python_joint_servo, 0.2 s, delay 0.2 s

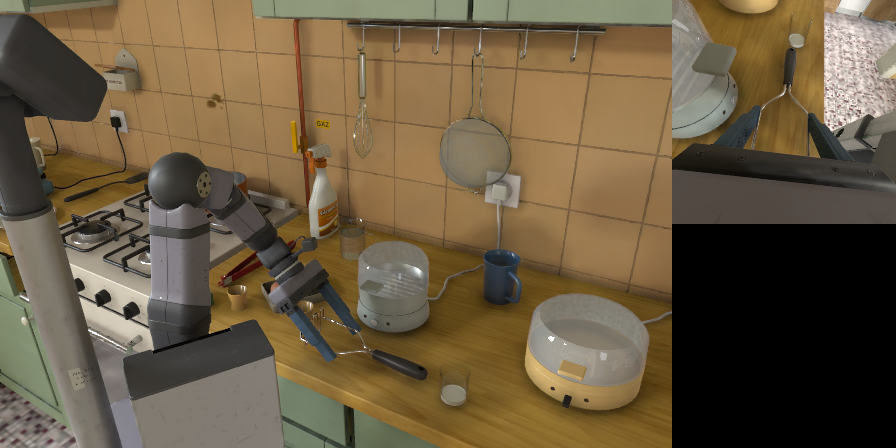R joints 44 5 133 -48 64 133, 112 -304 33, -57 -37 -73, -55 84 0, 88. Torso joints 706. Camera -719 68 734, 82 -37 -43, -43 -90 -4
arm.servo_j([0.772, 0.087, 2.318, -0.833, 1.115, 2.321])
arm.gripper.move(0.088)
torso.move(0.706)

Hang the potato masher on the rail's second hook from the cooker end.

arm.servo_j([0.700, -0.133, 2.255, -0.766, 1.331, 2.123])
arm.gripper.move(0.078)
